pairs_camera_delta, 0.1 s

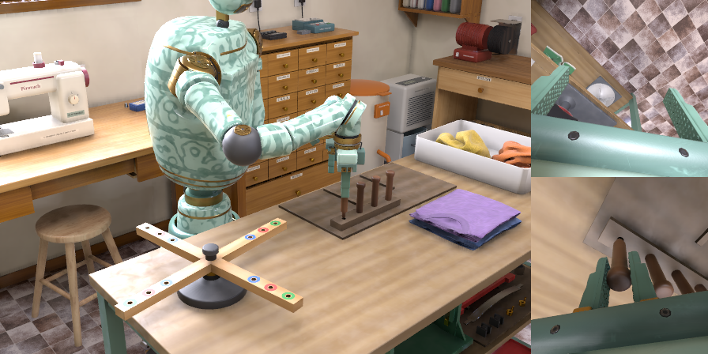R 205 34 1542, 1 92 39, 9 -39 92, 22. L 248 -49 2177, 0 92 40, 26 -38 89, 110. Base. Camera 1552, 0 -92 -40

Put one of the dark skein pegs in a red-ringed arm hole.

R: position x=-12 y=-31 z=-23 rotation rx=+0.0 ry=+0.0 rz=+0.1 grip=-21 | L: position x=+0 y=+0 z=+0 | base forward=+0 left=+0 turn_left=+0.0
